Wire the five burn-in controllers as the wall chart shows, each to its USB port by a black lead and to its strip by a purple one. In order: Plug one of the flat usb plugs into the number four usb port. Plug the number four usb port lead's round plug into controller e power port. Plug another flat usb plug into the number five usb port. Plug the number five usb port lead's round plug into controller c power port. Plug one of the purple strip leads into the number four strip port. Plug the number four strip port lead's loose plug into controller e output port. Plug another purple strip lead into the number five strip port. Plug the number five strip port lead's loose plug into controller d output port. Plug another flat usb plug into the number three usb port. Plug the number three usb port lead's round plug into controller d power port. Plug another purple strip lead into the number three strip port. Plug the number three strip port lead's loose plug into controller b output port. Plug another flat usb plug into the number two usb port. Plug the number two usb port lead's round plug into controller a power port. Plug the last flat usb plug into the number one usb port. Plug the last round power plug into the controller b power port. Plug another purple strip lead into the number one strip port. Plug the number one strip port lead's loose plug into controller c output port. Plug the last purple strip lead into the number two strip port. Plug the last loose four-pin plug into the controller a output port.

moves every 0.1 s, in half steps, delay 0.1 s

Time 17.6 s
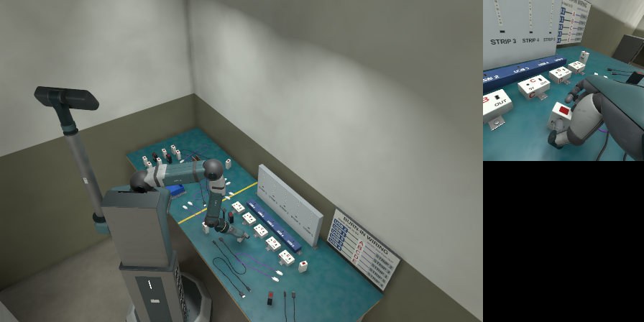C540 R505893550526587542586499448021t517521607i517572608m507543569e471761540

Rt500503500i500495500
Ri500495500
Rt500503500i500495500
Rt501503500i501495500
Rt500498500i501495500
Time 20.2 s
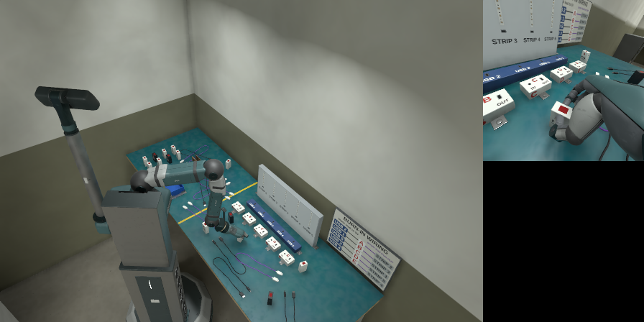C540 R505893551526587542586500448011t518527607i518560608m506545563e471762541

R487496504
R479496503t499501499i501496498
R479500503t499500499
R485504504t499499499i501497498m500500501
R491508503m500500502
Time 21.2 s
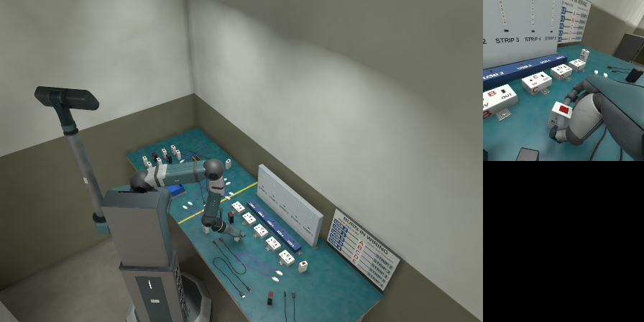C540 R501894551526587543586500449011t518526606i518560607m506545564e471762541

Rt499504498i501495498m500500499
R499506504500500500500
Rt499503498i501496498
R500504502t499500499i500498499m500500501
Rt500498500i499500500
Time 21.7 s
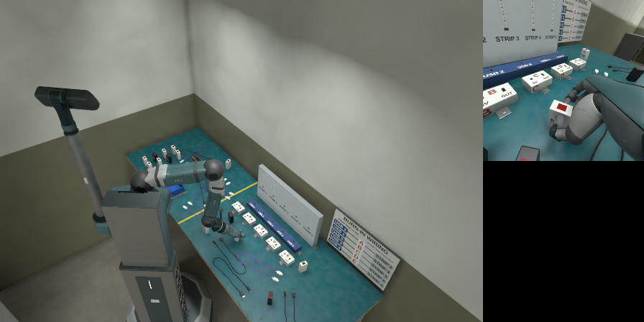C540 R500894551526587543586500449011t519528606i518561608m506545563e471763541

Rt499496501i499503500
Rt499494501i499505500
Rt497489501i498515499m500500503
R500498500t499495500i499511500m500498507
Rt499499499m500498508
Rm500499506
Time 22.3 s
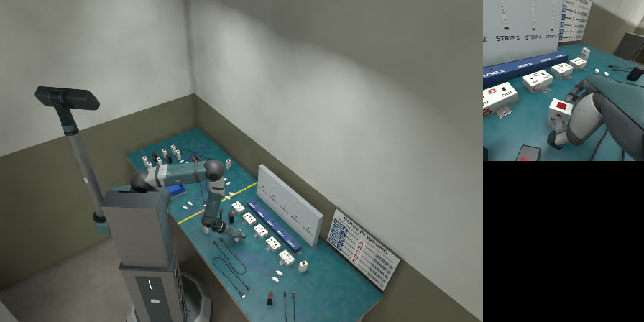C540 R500895551526587543586500449026t516518607i517574607m506544569e472763542

Rm500500504
hold
hold
hold
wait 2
R500492500
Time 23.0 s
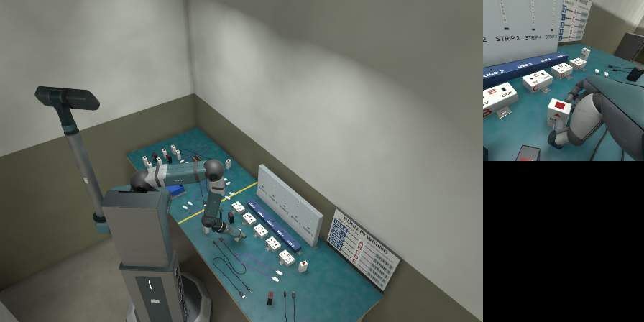C540 R500895551526587543586500449025t516519607i517574608m506543574e472763542

R500484500
R500470500
R500458500
R500450500
R500452502
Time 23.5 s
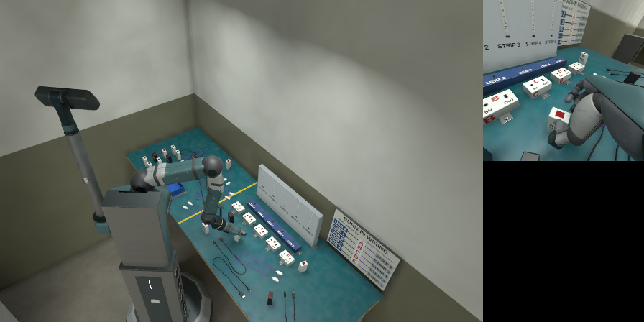C540 R500886551526587543586500449025t516519607i517574608m506543574e469755541

R500470502
hold
hold
hold
hold
R500488500t500504500i500496500
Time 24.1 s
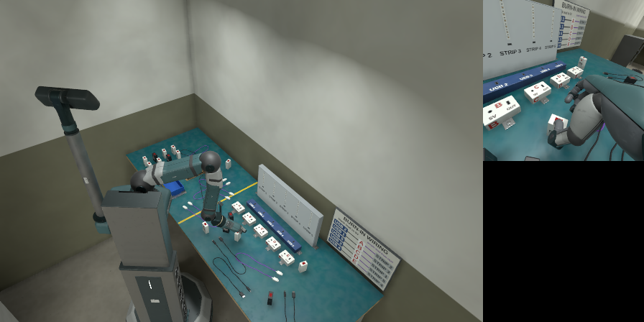C540 R500882552526587543586500449025t516519607i517574608m506543574e468751541

R500472500t500501500i500498500
R500450500t500503500i500497500
R498432500t500500499
R500414500t500503499i500496499m500500498
R500408502498498502500t501500500i500499500m500501500
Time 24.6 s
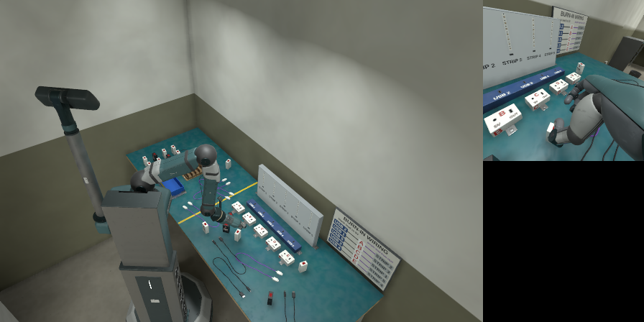C540 R500868551526587543586500449020t516522606i517570607m506543574e461736541

R500418502493492503500t500502500i500497499m500500499
R501436504489488506500i500501501m500500501
R503460505483482507500t500501500
R505478505480478509500
R505488505478474511500i500501500
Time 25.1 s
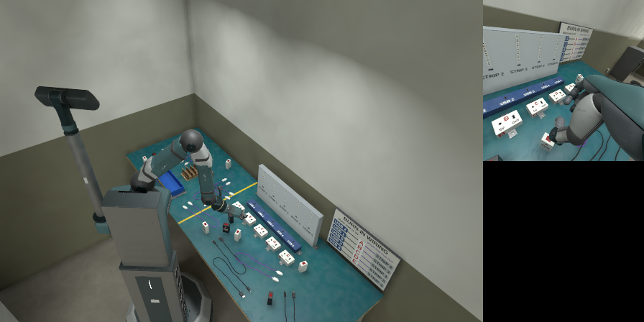C540 R500854552516592535592499460018t517524606i517570608m506543574e449720541

R504490503478474511500
R504492503478472511500
R503492505478472511500
R503492505480472511500
R503492505480472511500
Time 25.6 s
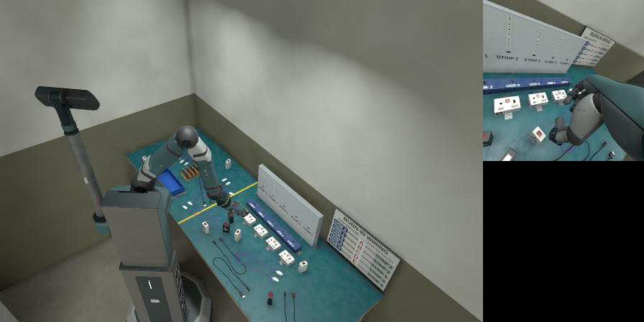C540 R501852552500598518599503484018t517524606i517570608m506543574e444716542

R503492505480472511500
R504492503480470509500
R502494502482470509500
R501494504482470511500
R501494504482470511500
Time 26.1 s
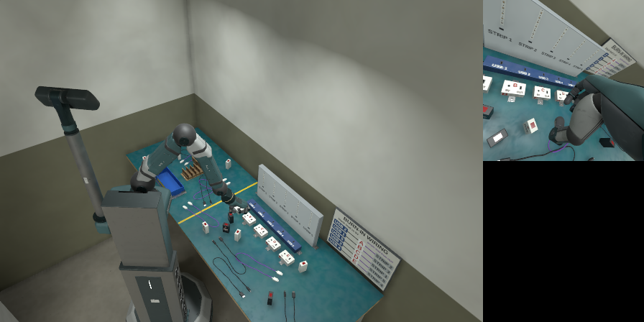C540 R501850552489599499599511509018t517524606i517570608m506543574e442714543

R503494505484470510500
R503494505484470510500
R501494504484468510500
R501492504484468510500
R499494504486468510500
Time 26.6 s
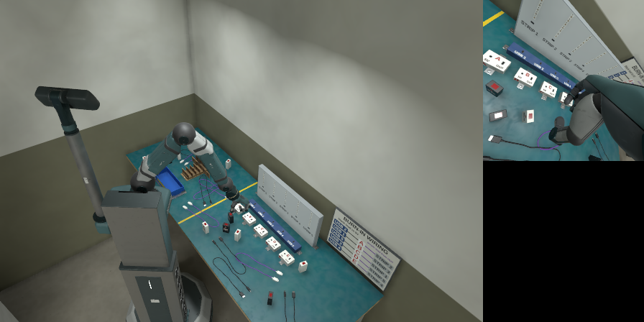C540 R501848552483597480591523535018t517524606i517570608m506543574e442714544

R501494504486468510500
R499494504486468510500
R501494504488468510500
R500494502488468510500
R500494502488468510500
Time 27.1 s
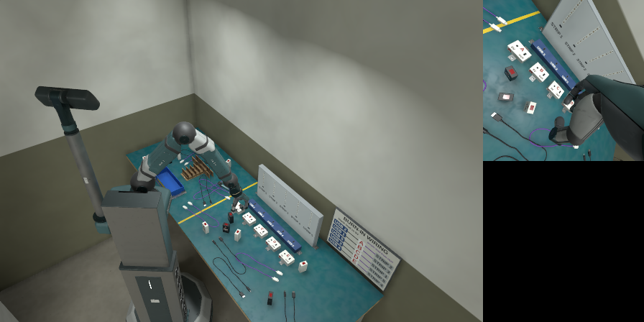C540 R501846552483592464575536556018t517524606i517570608m506543574e442714545

R500496502488466510500
R499496504490466511500
R499494504490466511500
R500492502490468511500
R500494502492468511500
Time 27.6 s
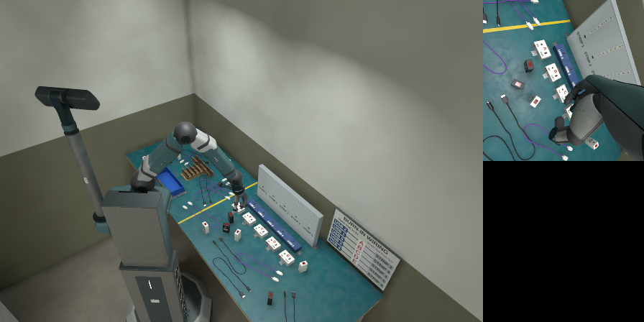C540 R501845552488586451551548571018t517524606i517570608m506543574e443715547

R500494502492466509500
R500494502492466509500
R500494502492466511500
R498496500494466511500
R498496500494466511500
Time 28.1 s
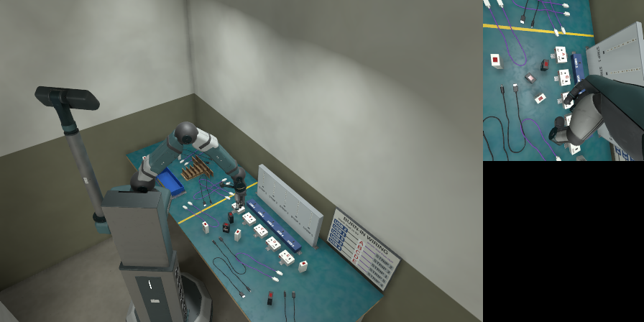C540 R501843552497582443522556580018t517524606i517570608m506543574e444716548

R500494502494466511500
R498492502496466512500
R498492500496466512500
R498494500496466512500
R500494500498466512500
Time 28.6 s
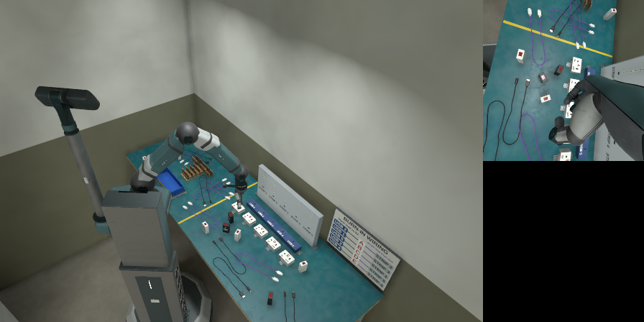C540 R501841552508580440491560579018t517524606i517570608m506543574e445717549

R500494500498466512500
R498494500498466512500
R498492500500466512500
R498492498500466514500
R498494498500466514500
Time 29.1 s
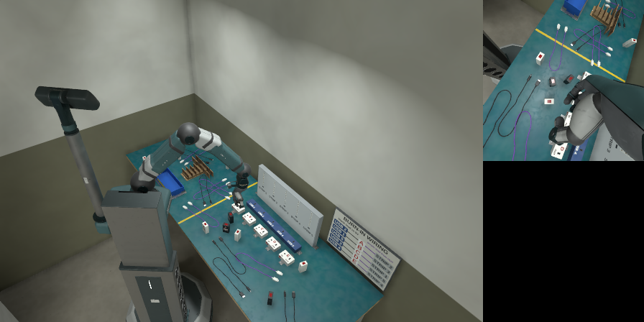C540 R501840552517581444460558571018t517524606i517570608m506543574e446719550

R500494500502468512500
R500492500502468512500
R500492500504466513500
R500492498504466513500
R498492498504468515500
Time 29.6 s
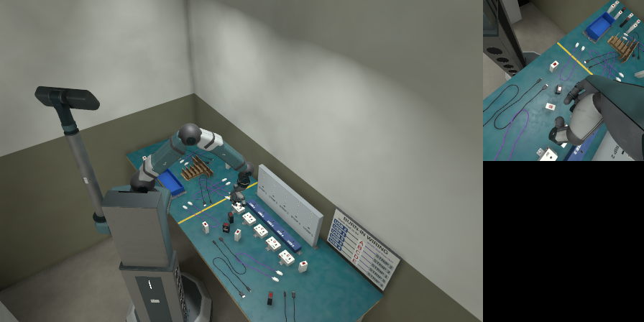C540 R502838552524585452434550556018t517524606i517570608m506543574e447720550

R500492498506468515500
R500492500506468513500
R500492500508468513500
R500492498508468515500
R500492498510468516500
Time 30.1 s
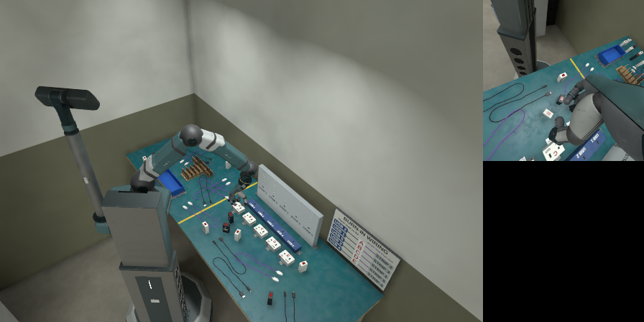C540 R502836552524590465414537536018t517524606i517570608m506543574e449721550

R502492498510468514500
R500494500508472513500
R500494500508478511500
R500496500507484509500
R502498500503490505500
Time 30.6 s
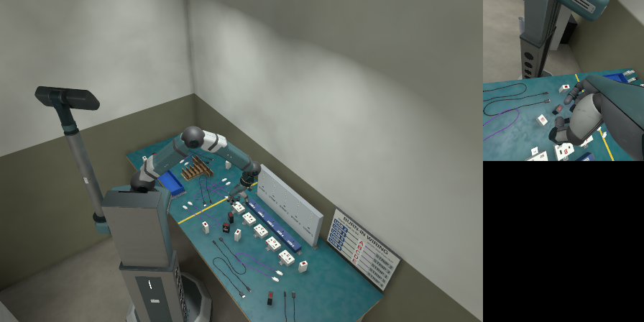C540 R502834552521595478405525517018t517524606i517570608m506543574e451723549

R500498500502496502500
hold
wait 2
B499500501
B494500504
R500500500 B488500508
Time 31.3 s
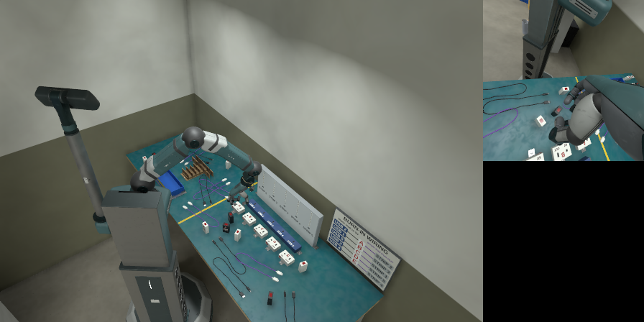C540 R502834552520596479404524515018t517524606i517570608m506543574e451723549

R500500498 B481500512
B474500517
B468499521
B462499525
B456499527
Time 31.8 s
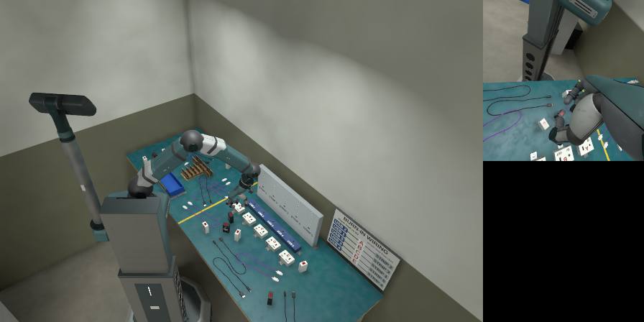C540 R500834546522596480403524509018t517524606i517570608m506543574e449723539

B450499530
R500500498 B446498534
B441498537
B437498539
B433498542
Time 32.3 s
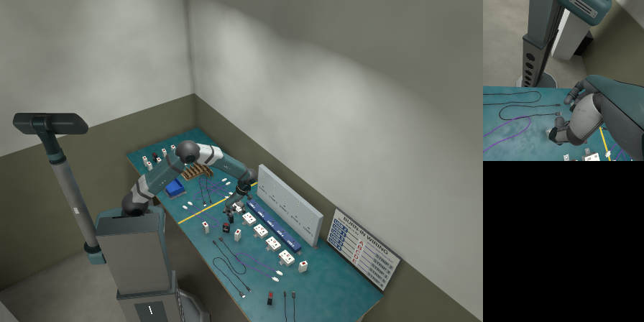C540 R497834532524596483403524498018t517524606i517570608m506543574e447723517

R500500498 B431497545
B429497546
B427497546
B425497546
B424496548
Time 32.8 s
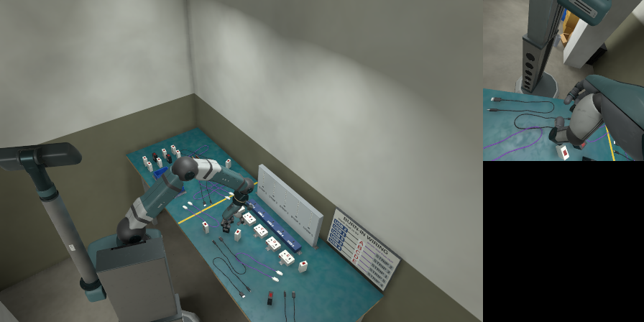C540 R496834513526596487405524482018t517524606i517570608m506543574e449723490

B424496548
B425497546
B426497544
B428497546
B430497545
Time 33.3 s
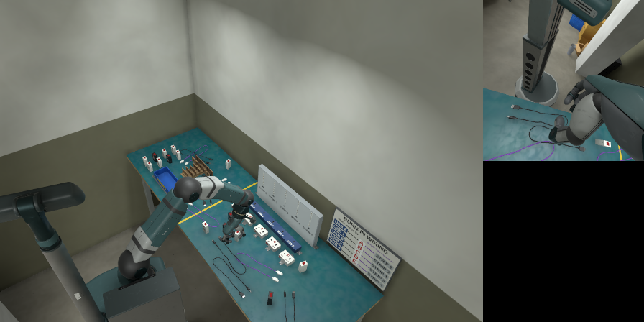C540 R498834492528596492409524465018t517524606i517570608m506543574e456723462

B433497542
B436497540
B441497537
B445498533
B450498529
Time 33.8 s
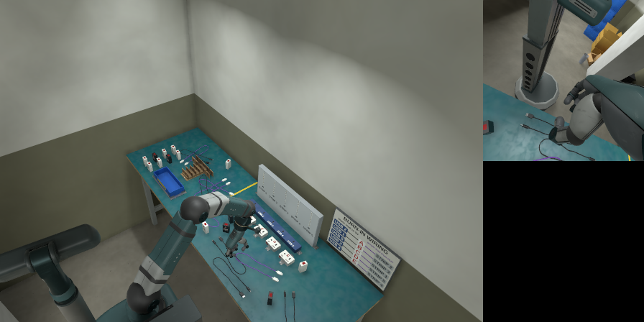C540 R503834475529596496416524452018t517524606i517570608m506543574e465723440

B455498527
R500500500 B461499525
B467499519
B473499516
R500500500 B479499513
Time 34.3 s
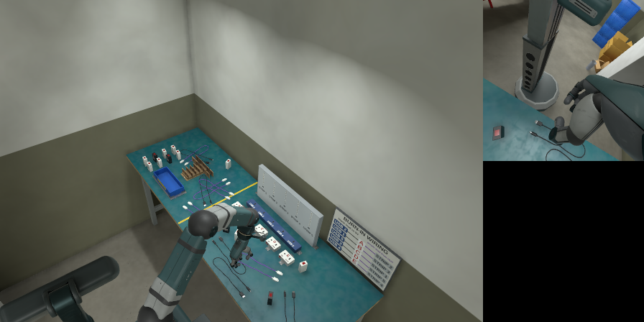C540 R507834465529596499420524444018t517524606i517570608m506543574e473723427

B486499508
B493499504
hold
hold
hold
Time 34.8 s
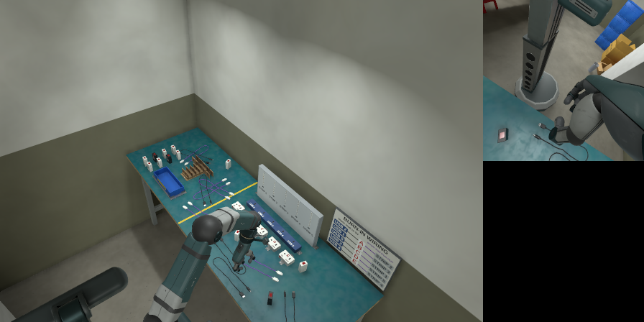C540 R509834462529596499421524443018t517524606i517570608m506543574e475723424

R500500500
hold
hold
hold
hold
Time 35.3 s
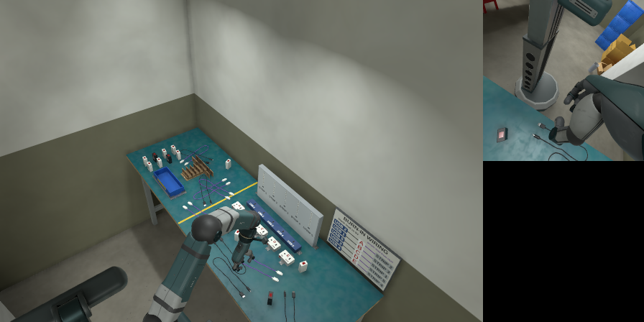C540 R509834462529596499421524443018t517524606i517570608m506543574e475723424

B500500500
R500508502
R498518502498500502500
R497532504495498503500
R497546508495498503500
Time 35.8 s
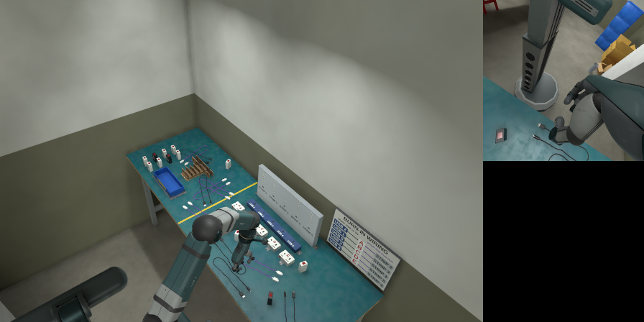C540 R508838463528596498421522442018t517524606i517570608m506543574e476726426

R494562509495498503500
R492572509493498503500
R492574509493498505500
R492576509493496505500
R492576509493496505500
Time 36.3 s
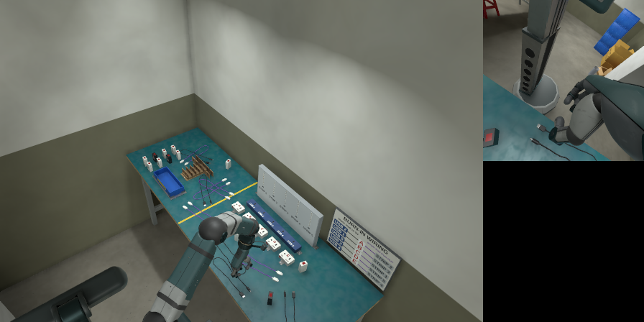C540 R507856465525597492422515439018t517524606i517570608m506543574e479741435

R492576509493496503500
R494576509495498503500
R494576509495498503500
R492576509493496505500
R492576509493496505500
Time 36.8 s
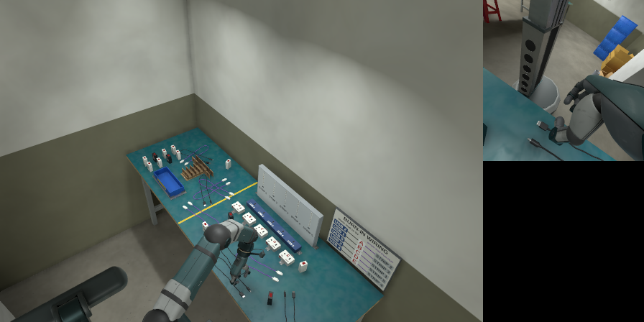C540 R505877467521597487423508436018t517524606i517570608m506543574e482761443

R492576509493496503500
R492574509493498503500
R492566509495498503500
R495554507495498503500
R495538505498498502500
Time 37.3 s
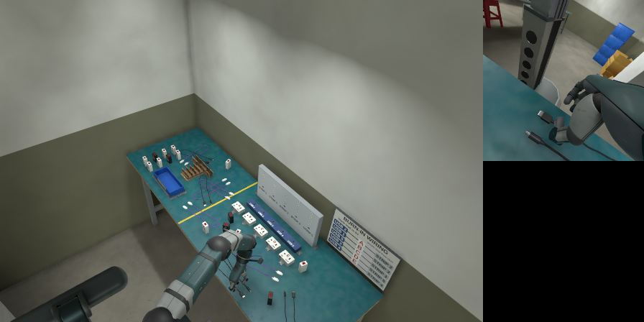C540 R503894469517597481425501434018t517524606i517570608m506543574e481783445

R498524502
R500512502500500500500
R500504500
hold
hold
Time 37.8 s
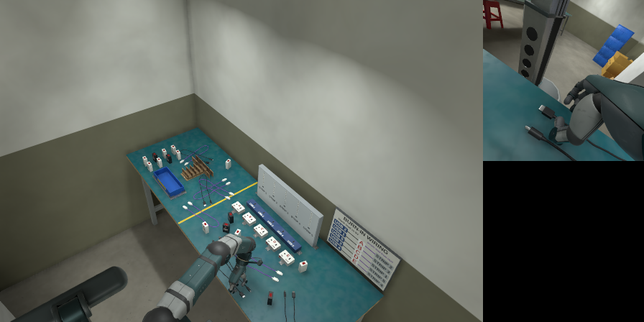C540 R502898470517597480425500434018t517524606i517570608m506543574e481787445

R505502495
R510504489500502500500
R517508481500506500500
R522512475500508500500
R525514472500510500500
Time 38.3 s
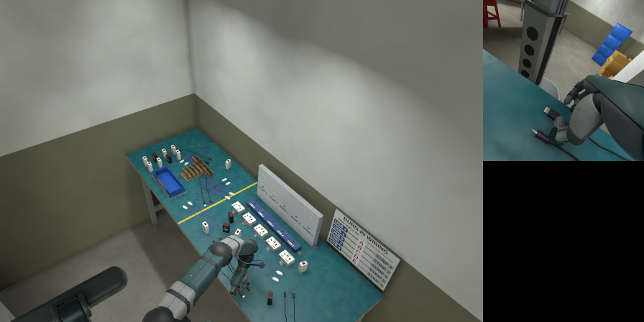C540 R506900466516597480422500437018t517524606i517570608m506543574e483788444

R525514470500510500500
R523514471500508500500
R518516475500508500500
R511518484
R505518493
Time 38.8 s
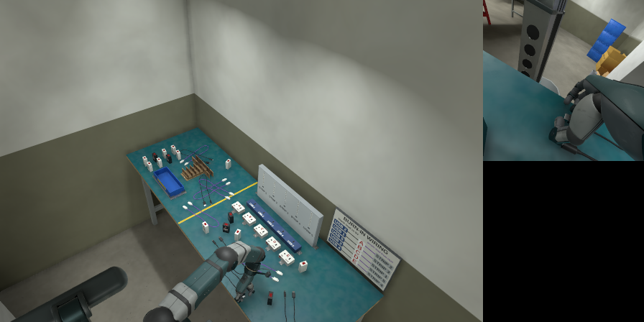C540 R511904459515597479418500443018t517524606i517570608m506543574e488790440

R497516504
R492514509500498500500
R488508514500496500500
R485504516500494500500
R485502518500494500500
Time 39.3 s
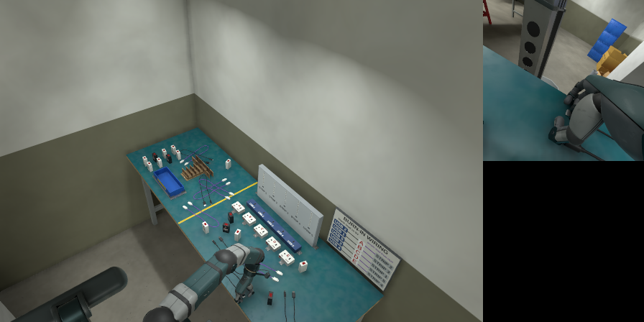C540 R509906461515597479419500441018t518524606i517570607m506543574e486794441

R485502520500494500500t499499501
R485502520500494500500
R485502516500494500500
R488502512t498499501
R490502511500496500500i499500500
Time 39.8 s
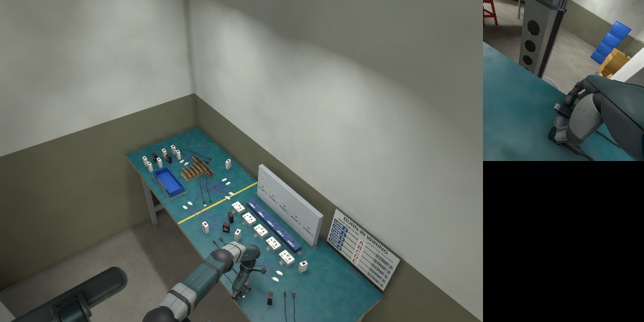C540 R506906466516597480422500437018t518524606i517570608m506543574e483795443

hold
hold
hold
Rt500505500i501495500
hold
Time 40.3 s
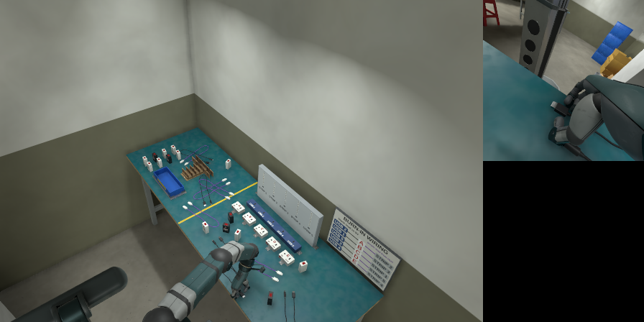C540 R505906467516597480423500436018t517524606i517569608m506543574e482796443

Ri501495500
Ri501495500
Rt500502500i500495500
Rt499498500i500495500
Rt499497500i500495500
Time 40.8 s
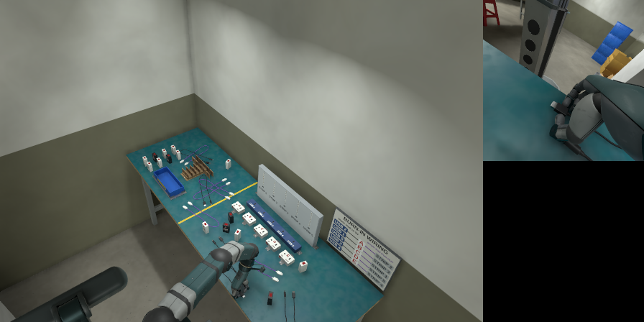C540 R505906467516597480423500436009t518528606i518561608m506543574e482796443

Ri500495500
Ri500495500
Ri501495500
Ri501495500
Ri500499500
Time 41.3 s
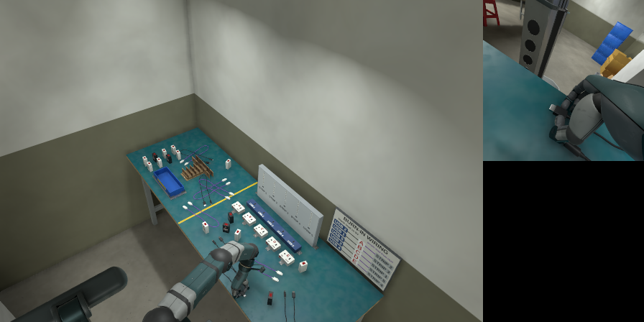C540 R505906467516597480423500436008t517526606i519554608m506543574e482796443

Rt500503500i500499499m500500499
Rt500505499i500498498m500500497
Rt501506498i501496497
Rm500500497
Rt500505498i501493497m500500497
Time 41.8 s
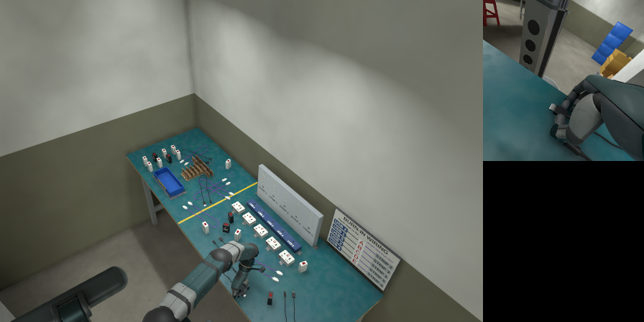C540 R505906467516597480423500436006t518529606i519556608m506543571e482796443

Rm500500497
Rt499504498m500500497
hold
Rm500500497
hold
Rm500500497
